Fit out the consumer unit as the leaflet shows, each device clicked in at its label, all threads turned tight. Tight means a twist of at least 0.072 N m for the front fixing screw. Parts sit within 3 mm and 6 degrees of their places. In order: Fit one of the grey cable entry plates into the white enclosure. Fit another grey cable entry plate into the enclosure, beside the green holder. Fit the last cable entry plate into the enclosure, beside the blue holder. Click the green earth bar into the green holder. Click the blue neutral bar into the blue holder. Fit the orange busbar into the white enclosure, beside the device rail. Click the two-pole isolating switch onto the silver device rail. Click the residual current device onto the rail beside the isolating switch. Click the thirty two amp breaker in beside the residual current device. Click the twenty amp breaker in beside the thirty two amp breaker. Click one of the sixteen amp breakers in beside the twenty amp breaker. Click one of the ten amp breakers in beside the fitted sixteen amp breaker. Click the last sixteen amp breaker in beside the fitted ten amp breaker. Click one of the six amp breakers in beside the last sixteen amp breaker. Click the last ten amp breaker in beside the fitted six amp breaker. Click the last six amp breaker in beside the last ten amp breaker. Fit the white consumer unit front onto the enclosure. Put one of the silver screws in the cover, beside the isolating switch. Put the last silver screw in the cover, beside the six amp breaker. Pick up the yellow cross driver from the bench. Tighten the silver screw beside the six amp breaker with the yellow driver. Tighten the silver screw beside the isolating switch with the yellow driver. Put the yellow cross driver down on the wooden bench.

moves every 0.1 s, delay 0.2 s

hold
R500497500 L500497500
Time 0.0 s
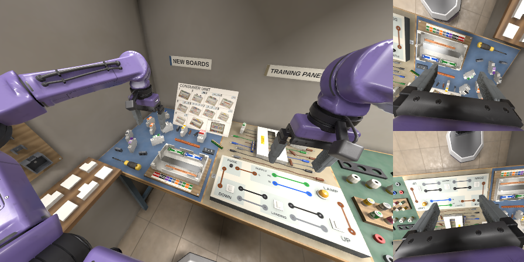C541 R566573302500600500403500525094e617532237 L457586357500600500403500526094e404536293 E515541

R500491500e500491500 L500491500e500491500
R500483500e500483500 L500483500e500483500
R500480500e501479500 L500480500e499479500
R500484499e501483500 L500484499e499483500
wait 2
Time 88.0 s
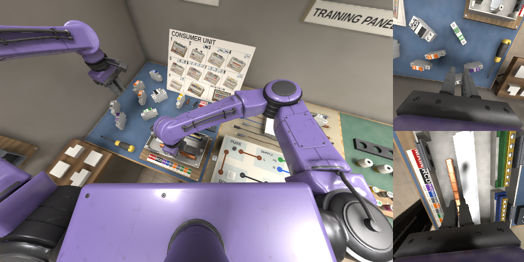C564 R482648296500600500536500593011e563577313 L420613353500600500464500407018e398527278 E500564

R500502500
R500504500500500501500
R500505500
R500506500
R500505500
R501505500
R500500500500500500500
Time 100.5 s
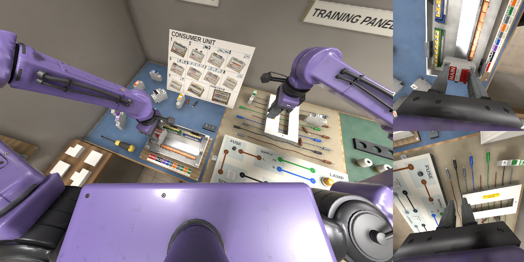C564 R578612324501600500536500593018e634568264 L459638314500600500464500407044e420516282 E500564

L500500501
hold
hold
hold
hold
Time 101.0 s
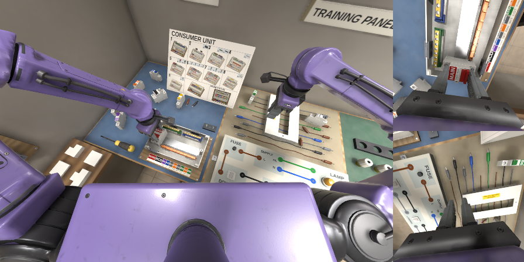C564 R578612324501600500536500593018e634568263 L459637314500600500464500407044e420515281 E500564

hold
L500499500
L500498500
hold
hold
hold
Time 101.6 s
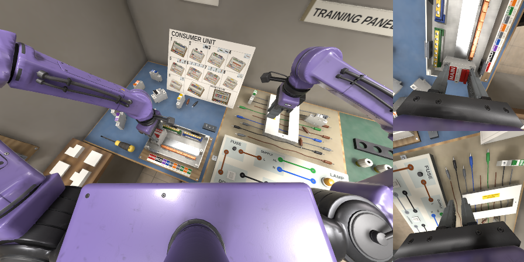C564 R578612324501600500536500593018e634568263 L459637314500600500464500407044e421515281 E500564

L500499500
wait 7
L500500500500500500513
hold
hold
hold
L500498499
L500488500
L500475501
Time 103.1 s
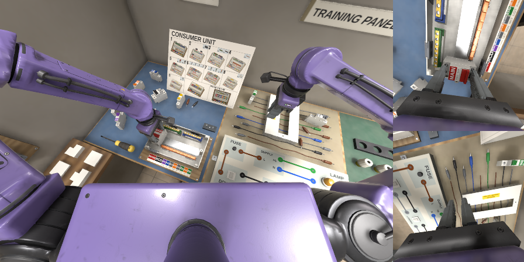C564 R578612324501600500536500593018e634568263 L459637314500600500464500407057e421515281 E500564

L499462505500501499500
L498458512500503500500e477496477
L496467531499508500500
L493481550499513500500
L491494564499517500500e491525531
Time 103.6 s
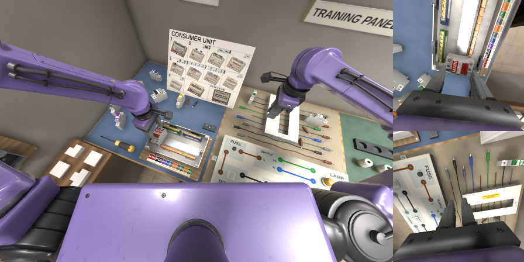C564 R578612324501600500536500593018e634568263 L459625316500600501463501407057e414513274 E500564

L490501570500518500500e495529536
L490504571500519500500e498532538
L490504570501519500503e503533537
L490504569501519500500e507535537
L491505570501518500500e511536536
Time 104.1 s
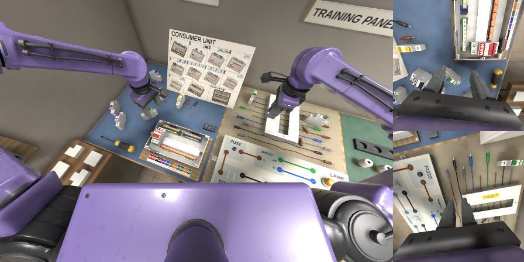C564 R578612324501600500536500593018e634568263 L455623342500600499442499419058e412525287 E500564

L491506570501518500500e515538536
L492509567501518500500e519541535
L493516558501516500500
L494523546501512500500
L497525529501508500500
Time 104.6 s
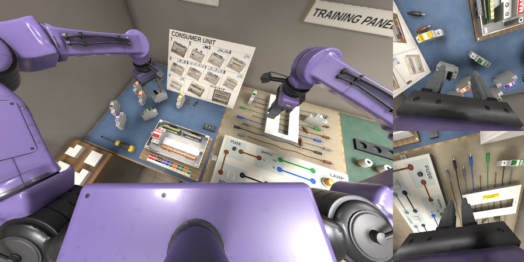C564 R578613324501600500536500593018e634568263 L452625370500600499423499436060e418541302 E500564

L499523515
L500515506
hold
hold
hold
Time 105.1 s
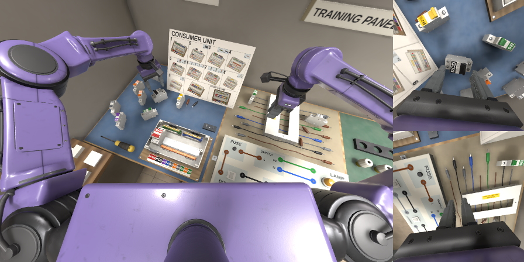C564 R578612324501600500536500593018e634568263 L450634380500600499417500444060e422549307 E500564

hold
L500511500501498500500
L500521500501497500500
L500529500
L500528500500498500500
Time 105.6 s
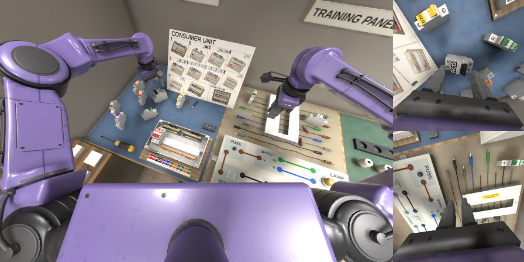C564 R578612324501600500536500593018e634568263 L450637380500600500418500443060e422550307 E500564

L500519500
L500510500
hold
hold
hold
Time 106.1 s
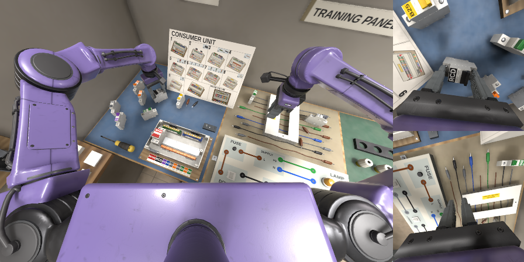C564 R578612324501600500536500593018e634568263 L450644380500600500419500441060e423554309 E500564

L500500500500500500460
L500500500500500500460
L500499500500500500460
L500499500500500500490
L500499500500500500490
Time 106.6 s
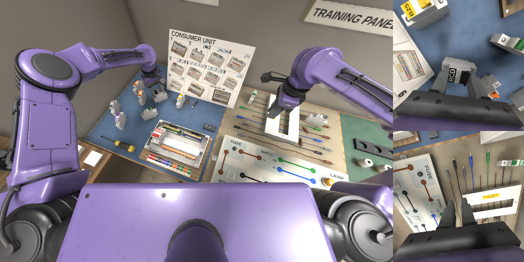C564 R578612324501600500536500593018e634568263 L450644380500600500419500441044e423554309 E500564

L500499500500500500490
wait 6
L500499499
hold
hold
hold
L500487500e496495497
L500473500e495488495
L501453500e494478491
L501440497e494471488
L503431489500497500500e492463483
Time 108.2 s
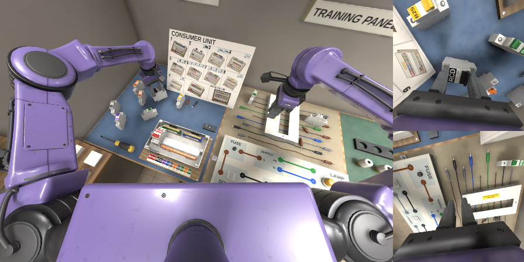C564 R578612324501600499536500593018e634568263 L450635380500600500419500441044e422551307 E500564

L507432478500495500500
L512446459500490500500
L517465443500487500500
L521483431499484500500e485458463
L522493427499483500500e488463464
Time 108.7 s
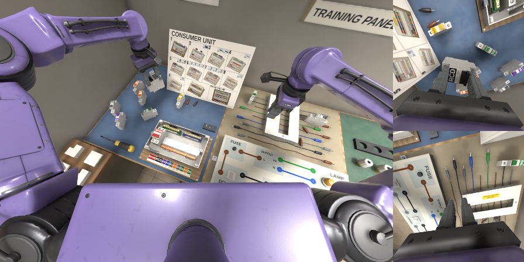C564 R578612324501600499536500593018e634568263 L455613367500600501426501433044e418533297 E500564

L523498425499483500500e492467464
L523500425499483500500e497468464
L523501425499483500500e501470464
L523501425499482500500e505471464
L522503426499483500500e509473465
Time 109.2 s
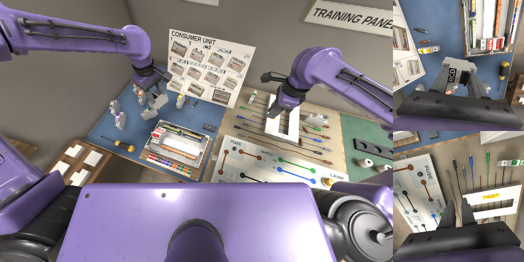C564 R578612324501600499536500593018e634568263 L463612340500600501442501418044e415519282 E500564

L520508429499483500500e512476469
L515521440499486500500
L509536454499488500500
L502547472
L498550486e522506523
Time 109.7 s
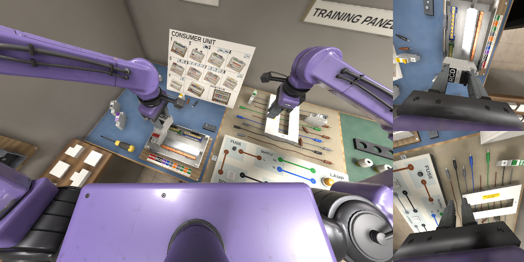C564 R578612324501600500536500593018e634568263 L471620312500600501463500407044e420510272 E500564

L496542496e517510525
L496532499
L497518500
hold
hold
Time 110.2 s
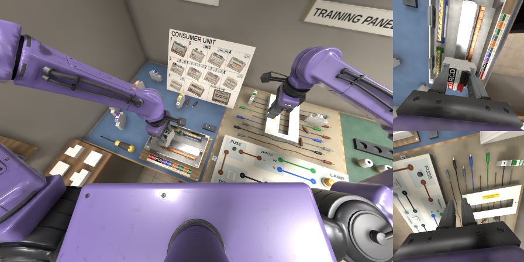C564 R578612324501600500536500593018e634568263 L469634310500600500464500407044e428512280 E500564

hold
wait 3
L499500500
L497502501
L496504501500499499500
L496505501
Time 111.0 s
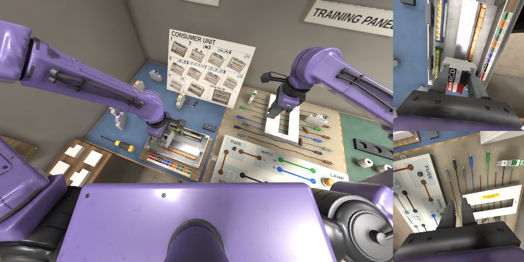C564 R578612324501600500536500593018e634568263 L469635310500600500464500407044e428513281 E500564

L497506501
L499506500
L500506500
L500506500
L500507500
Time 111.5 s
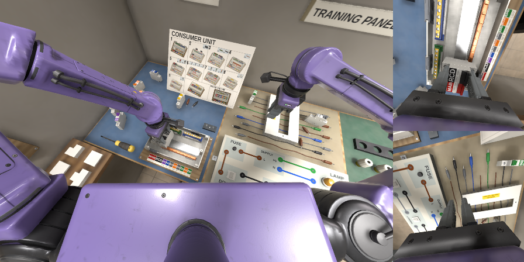C564 R578612324501600500536500593018e634568263 L468637310501600500465500406044e429514282 E500564

L500507500
L500507500
L500510500
L500512500
L500514500
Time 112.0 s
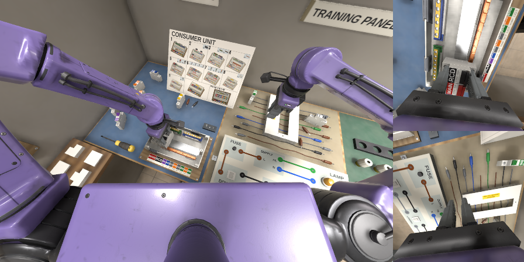C564 R578612324501600500536500593018e634568264 L468639311500600500465501406044e430514284 E500564

L501499501
hold
hold
hold
hold
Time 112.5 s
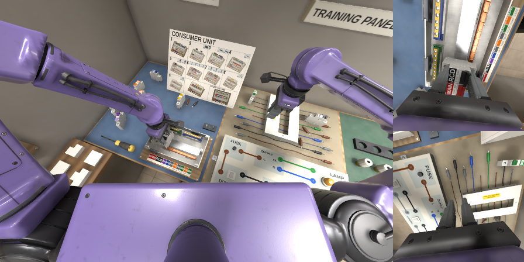C564 R578612324501600500536500593018e634568263 L468639310501600500465500406044e430514283 E500564

hold
L501498500
L501497500
hold
hold
hold
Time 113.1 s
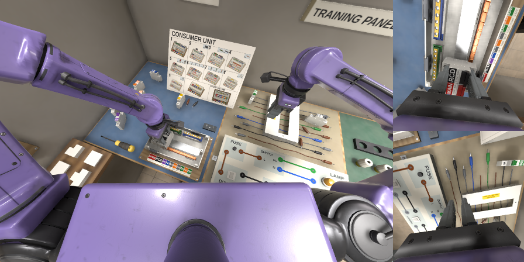C564 R578612324501600500536500593018e634568263 L468639310501600500465500406044e430514283 E500564

L500499499
hold
hold
hold
L500499500
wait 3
L500500500500500500513
hold
hold
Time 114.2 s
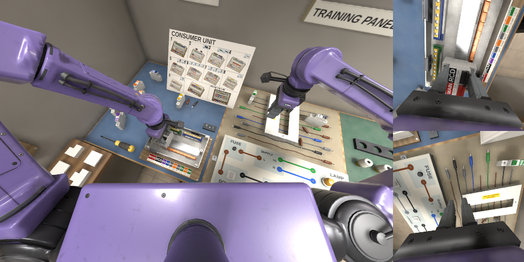C564 R578612324501600500536500593018e634568263 L468639310501600500465500406053e430514283 E500564

hold
L500497499
L501487499
L500475500
L497462502
L489457505500499500500e468491470
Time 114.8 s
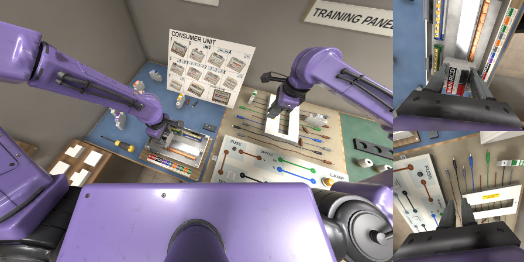C564 R578612324501600500536500593018e634568263 L468636310501600500465500406057e428512280 E500564

L470465513500496501500e462497473
L452479521499492501500e460504479
L438493528499490501500e461510486
L433500530499490500500
L431502531500490501500
